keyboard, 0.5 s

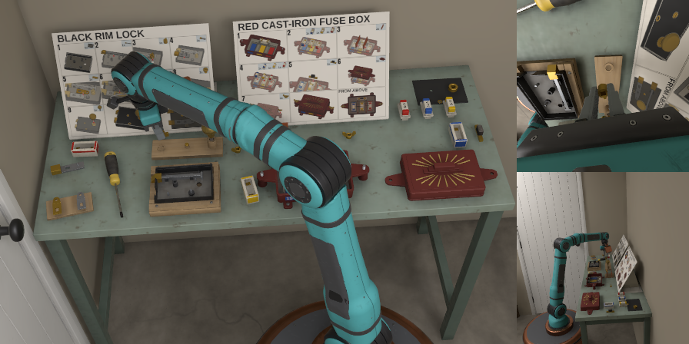R -318 1423 1270, 14 99 3, -23 0 97, 17. Camera 1521, -3 78 62, 100 4 0

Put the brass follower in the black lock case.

> d38 r1 s46 q29 x17
